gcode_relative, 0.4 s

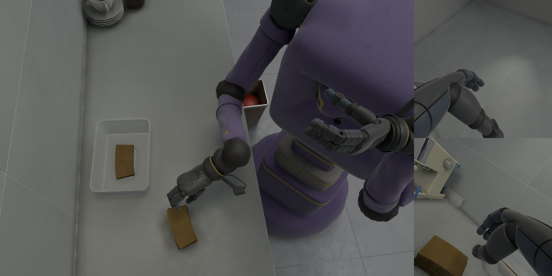R 595 -206 149, 40 -11 -91, 78 -48 40, 21, tips 17 22 106, 26 59 106, 7 59 106. L 406 -31 558, 13 -99 10, -94 -15 -31, 83, tips 17 11 104, 26 -92 107, 7 -92 107. Camera 746 -11 1033, -34 -27 -90, -62 79 0

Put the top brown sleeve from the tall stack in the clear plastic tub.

T1 G91 G1 X17.0 Y25.4 Z-14.6 A-6.1 B1.8 C-2.8 S21.4
T2 G91 G1 X-0.2 Y0.4 Z0.1
